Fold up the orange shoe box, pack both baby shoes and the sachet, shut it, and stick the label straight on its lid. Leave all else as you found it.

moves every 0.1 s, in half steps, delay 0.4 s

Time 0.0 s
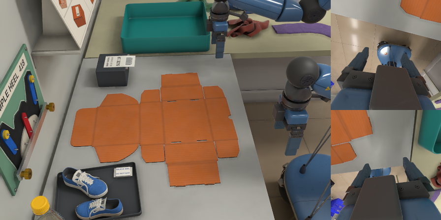C541 R541688550500600500495500600094e619644543 L575688428500600500495500600094e651655430

hold
B502501500
B506502499
B511504497
B517506496
B522508495
B526509494
B530511493
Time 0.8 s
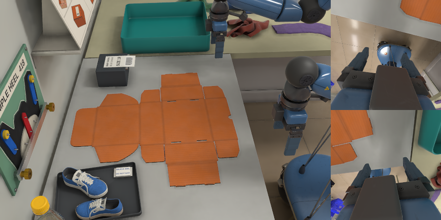C541 R540687550500600500495500600094e618644542 L574687428499600500495500600094e650655430

B532512493
B534512493
B534512492
B534512492
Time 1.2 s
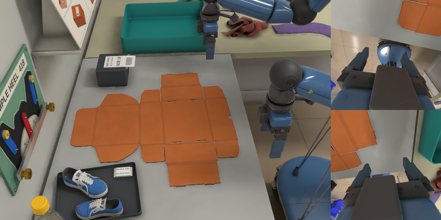C541 R531688548500600500497500600094e610644540 L563688425499600500497500600094e640655427

B533512492
B531511493
B528510494
B524508495
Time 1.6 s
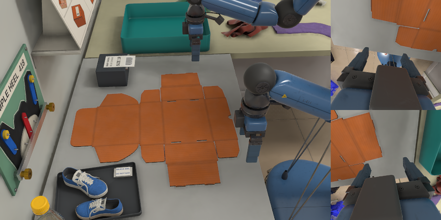C541 R518688546500600500499500600094e597644535 L546688422500600500499500600094e625655422

B520507495
B515505496
B509503498
B504501500
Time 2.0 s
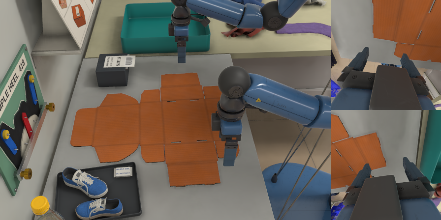C541 R506688544500600500501500600094e585644532 L532688420500600500501500600094e610655418

hold
hold
hold
hold
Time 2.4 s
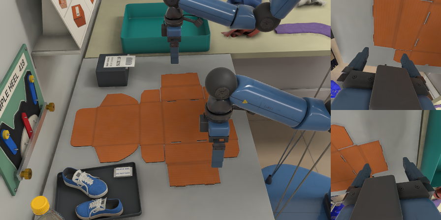C541 R500688543500600500502500600094e578644530 L526688419500600500502500600094e602655416

hold
R500496500 L500496500
R500486500e500488500 L500486500e500488500
R500478500e500476500 L500478500e500476500
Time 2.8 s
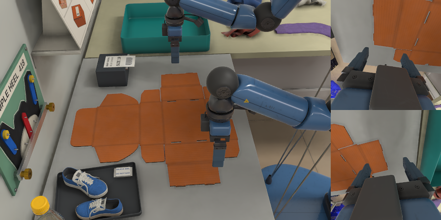C541 R501688543500600500502500600094e578644530 L526688419499600500502500600094e602655416

R500478500e500476500 L502478499e502476499
R502490499
hold
hold
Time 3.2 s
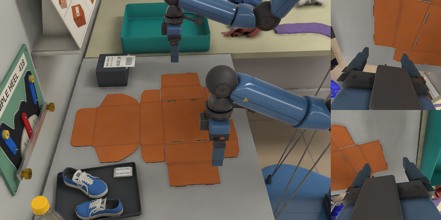C541 R500686543500600500502500600094e578644530 L526686419500600500502500600094e602654416

hold
hold
R523506471500500500472 L478510533500498500500
R546514440 L455520566500496500500
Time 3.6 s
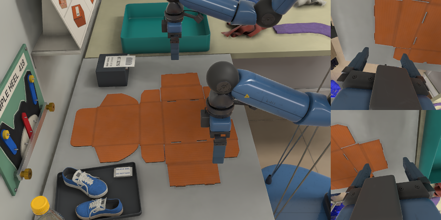C541 R501684543500600500502500600094e578641530 L526684419500600500502500600094e602651416

R554520428 L446522578
R552520429 L446524576500496500500
R554520430500498500500 L446524576
R554518430 L446524578501496502500
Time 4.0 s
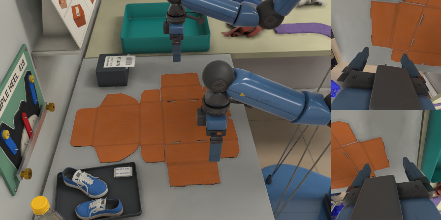C541 R504685539500600500502500600094e580642529 L523686424500600500501500600094e600650416

R554518430 L446522578501496502500
R554518430 L448522576502496499500
R554518430 L447524574502496499500
R552518431 L452528568501496502500
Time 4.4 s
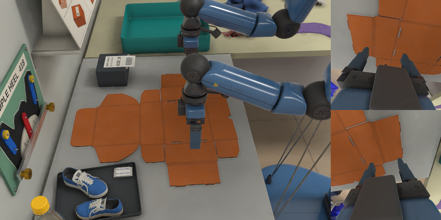C541 R516689523500600501502499600066e592647523 L511691441500600499499501600094e589647422

R552520431 L466538550
R552518431498498499500 L478544528
R554518428 L490538511
R554518428 L499526502
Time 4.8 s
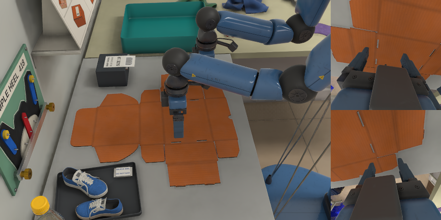C541 R527693508500600501502499600066e604651520 L499697457501600500496500600094e576640430

R554518430 L502520499
R552516431500498500500 L504516499
R554518430 L506520498
R549518435 L510528497
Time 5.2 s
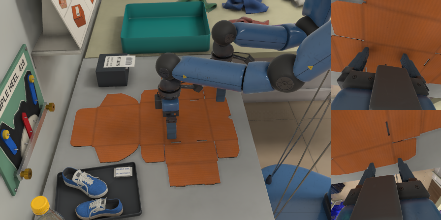C541 R539697492500600500501500600066e612652519 L495705463500600500495500600094e569635435

R529512459 L510530497
hold
hold
hold
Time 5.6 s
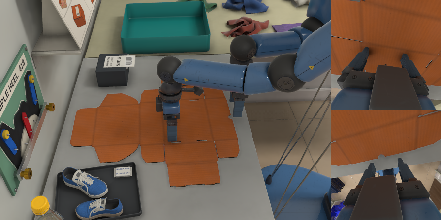C541 R551701477500600501500499600066e617652519 L495707463499600500495500600094e569634435

hold
hold
R494500502
hold
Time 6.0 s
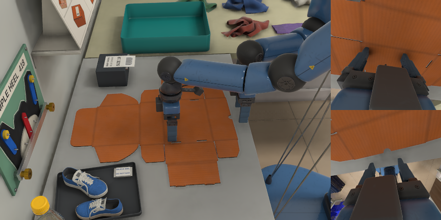C541 R554702473500600500500500600066e618652519 L495707463499600500495500600094e569634435

R494502502
hold
hold
hold
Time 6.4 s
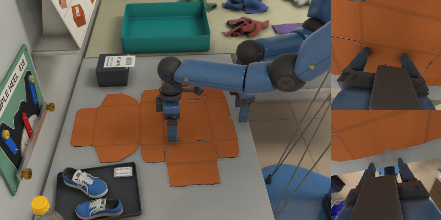C541 R553702474500600500500500600066e618652519 L495707463499600500495500600094e569634435

R494516500
R491530498
R491528498
R491518498
R485510500
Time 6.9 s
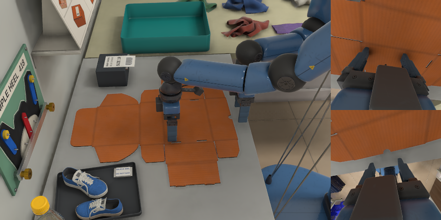C541 R553702474500600500500500600066e618652519 L495707463499600500495500600094e569634435

R477504500498500501500
R481496499492500500500
R487490497485502500500
R487490499484500500500
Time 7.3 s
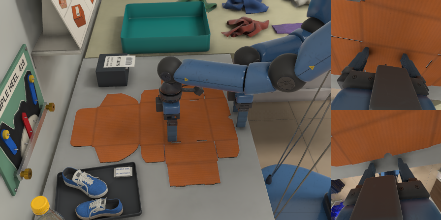C541 R552707473500600500500500600066e617652519 L495707463499600500495500600094e569634435

R485492500484498502500
R485494500488498503500
R485494500495496503500
R490496501499494502500
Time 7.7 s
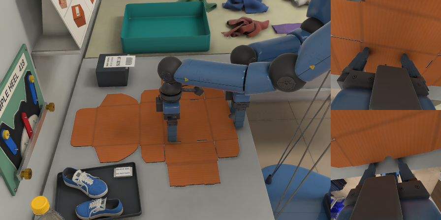C541 R550707473501600495499505600066e616652519 L495707463498600500495500600094e569634435

R490496501501494502500
R487494499501494504500
R487490499501496504500
R485484498
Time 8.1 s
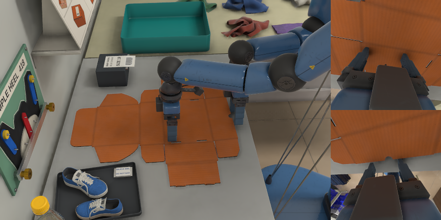C541 R550706473502599487496513599066e618652520 L495707463498600500495500600094e569634435

R483482498
R481480499
R479478497499498504500
R474476496501500512500
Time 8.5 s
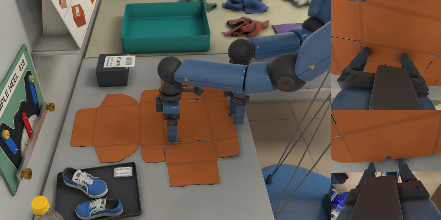C541 R550705474502599488493512599066e617652520 L495707463498600500495500600094e569634435

R468478496504502524500
R459478494506502531500
R451476494509502535500
R443480494510500537500
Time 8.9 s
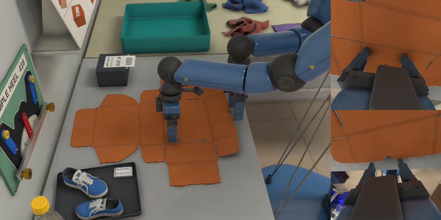C541 R549701474502599488494512599066e616652519 L495707463498600500494500600094e569634435

R439490495510500537500
R437502496510500537500
R439512495507500535500
R441524497505498534500
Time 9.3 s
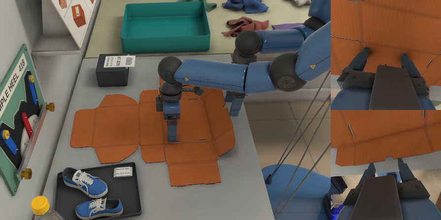C541 R544695473483598493495506600066e618652520 L495707463498600500494500600093e569634435

R444532498506498531500
R450542499506498531500
R454550500508498529500
R454548500506498523500
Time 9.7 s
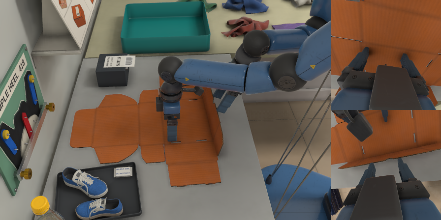C541 R533690472456590496496503600066e620653521 L495707463498600500494500600093e569634435

R460536498503496518500
R494518502508488506500
R531498506517476495500
R547492514521472492500
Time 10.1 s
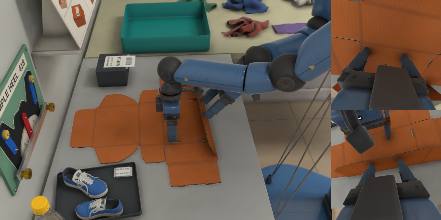C541 R522696472434575496496501600066e623653523 L495707463499600500494500600093e569635435

R551490522520470491500
R546494525520470491500
R539500529518470491500
R536504534518470491500
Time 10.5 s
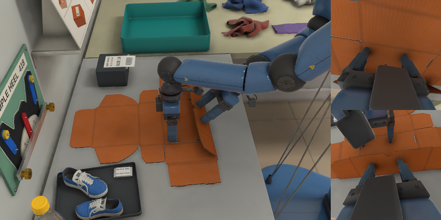C541 R521699472430571494486495599066e625653525 L495707463498600500494500600094e569634435

R537506540518470491500
R538506542519472493500
R539506539519472493500
R537508540518470491500
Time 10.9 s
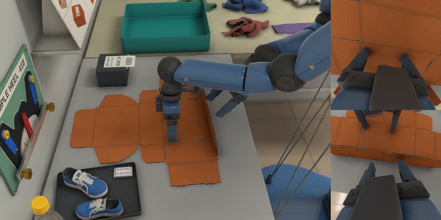C541 R532697477436576489464482591066e633652531 L495707463499600500494500600094e569634435

R533508541518470491500
R525508539519472493500
R515508535521472492500
R509508533521472492500
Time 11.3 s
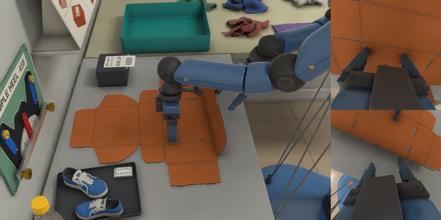C541 R541698486443581487443473578066e642650535 L495707463499600500494500600094e569634435

R504508532518470491500
R500508531518470491500
R494508531519472493500
R494508531519472493500
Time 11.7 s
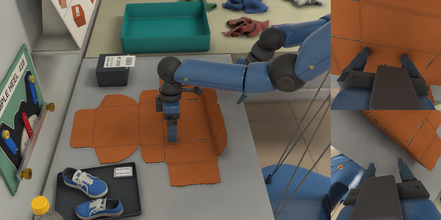C541 R547699494451586487426466559066e649648534 L495707463499600500494500600094e569634435

R494508531518472491500
R492508531520470491500
R492508531521470492500
R492508533519472493500
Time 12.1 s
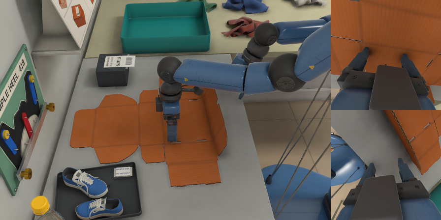C541 R548701501458590490414464536066e648649531 L495707463499600500494500600094e569634435

R494506531517474494500
R494504518511484495500
hold
hold
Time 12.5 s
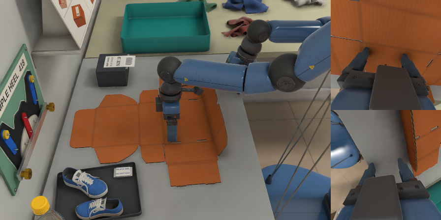C541 R547702508466594495406466510066e645650528 L495707463499600500494500600094e569634435

R498502499500500500500
R492500502
R473496515500498500500 L512534497
R449490528500496500500 L514538496
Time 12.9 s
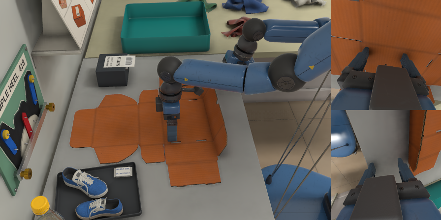C541 R547703512469595498405469495066e643650526 L495707463499600500494500600094e569634435

R437484521
R434480501
R438478477
R448478458
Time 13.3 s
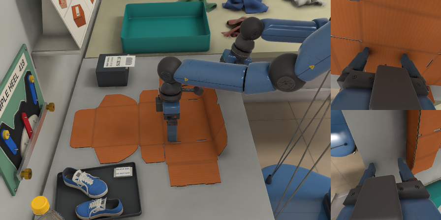C541 R543702514469595498405469494066e641651525 L495707463498600500494500600094e569634435

R462484442500498500500
R476490434
R494498431
R508506436500500500474
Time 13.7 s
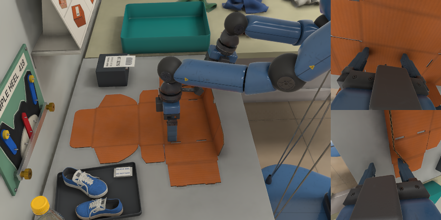C541 R530697513469595498405469494066e628652523 L495707463498600500494500600094e569634435

R508508452
R501508471
R496508486
hold
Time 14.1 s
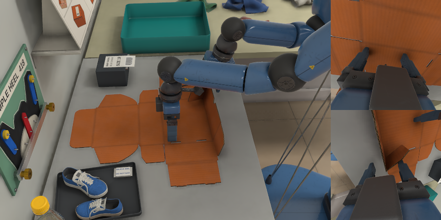C541 R528695499469595498405469493066e621653522 L495707463498600500494500600094e569634435

hold
R496502501499500498471
hold
hold
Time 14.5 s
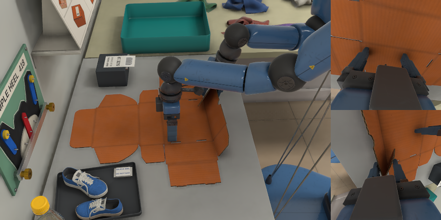C541 R529697493469595498405469493040e620653522 L495707463498600500494500600094e569634435

hold
R498504501500500500497
hold
R498504501499498498496
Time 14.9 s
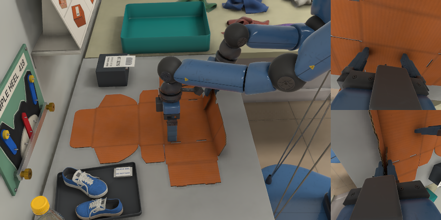C541 R529696493469595498405469493013e620653522 L495707463498600500494500600094e569634435

R498504501501498498509
R500504500501498496490
hold
R500504500501498496509
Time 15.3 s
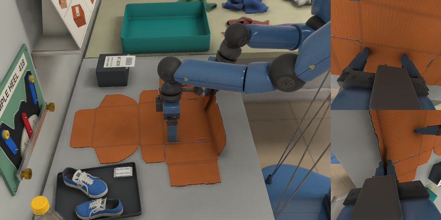C541 R529696493468595498406468494011e621653522 L495707463498600500494500600094e569634435

R500506500501498498490
hold
hold
hold
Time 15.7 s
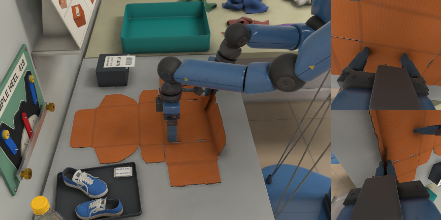C541 R528696493468595498406468494011e621653522 L495707463498600500494500600094e569634435

hold
hold
R496502501500500500500 L496502501500500500500
hold
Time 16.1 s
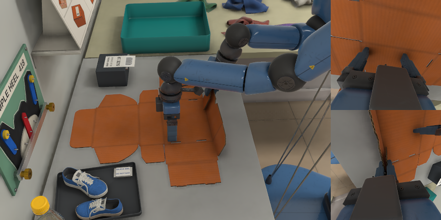C541 R528696493467594498406467494011e621653522 L495707463498600500494500600094e569634435

hold
hold
hold
R504506499499496496500 L509524496499500498500
R506508500500496492500 L517540494
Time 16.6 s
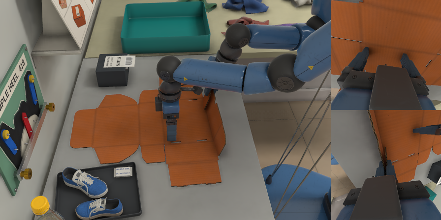C541 R528696493466594498406466495010e622653522 L495707463499600500494500600094e569635435

L518544491
hold
hold
R496502499500500500500
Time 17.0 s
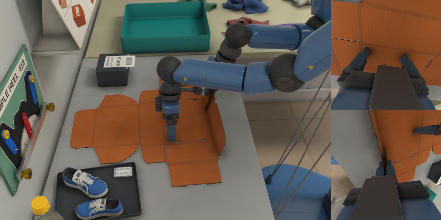C541 R528696493466594498406466495010e621653522 L495707463498600500494500600094e569634435

hold
hold
hold
R496502499500500500500
hold
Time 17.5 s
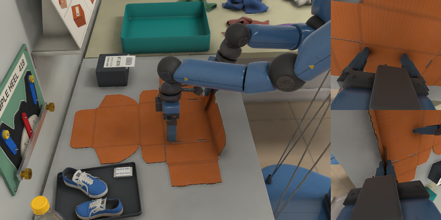C541 R528696493466594498406466495010e621653522 L495707463498600500494500600094e569634435

hold
hold
R496502499499500498512
hold
hold
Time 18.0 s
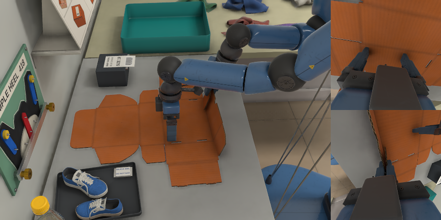C541 R528696493466594498406466495010e621653522 L495707463498600500494500600094e569634435

hold
R500498500501498496500
R513476501500494492500
R521454503498498492500
R519448503497516495500
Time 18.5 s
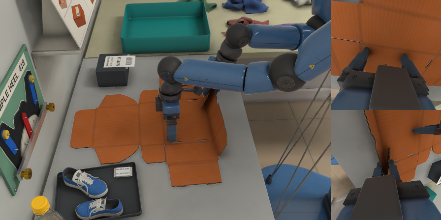C541 R528696493466594498406466495022e621653522 L495707463498600500494500600094e569634435

R508452506494530493500
R490466511492536494500
R475482515492538494500
R463494518492538492500
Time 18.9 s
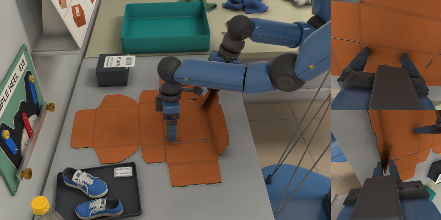C541 R532689494470595497405470495022e622653522 L495707463498600500494500600094e569634435

R453498518492536492500
R446502522494536493500
R442502523494536493500
R442502523492536494500
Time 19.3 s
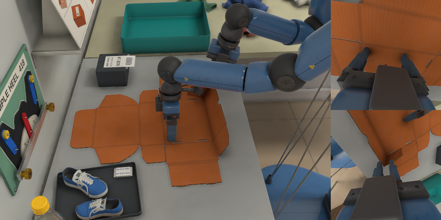C541 R530682497473596500406474523022e618652521 L495707463498600500494500600094e569634435

R444502523492536494478
R444504523492536494500
R444504523492536494500
R444502523492536494500
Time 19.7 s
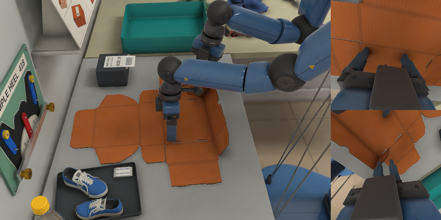C541 R519682502479598501415481550022e606651519 L495707463498600500494500600094e569634435

R443504521495536495500
R444508523494538493500
R444514523494536493500
R439528526496536491500
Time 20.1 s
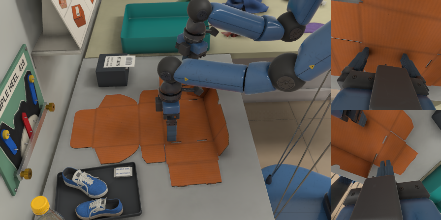C541 R508682507483599500432489572000e594648518 L495707463498600500494500600094e569634435

R433542528499536488500
R433548528499534488500
R439550526499532488500
R450556521499528490500
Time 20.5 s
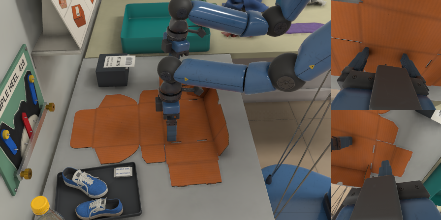C541 R496685512488599499454495589000e582643519 L495707463498600500494500600094e569634435

R460560515500520492500
R475558509501510496500
R486552504
R494542500
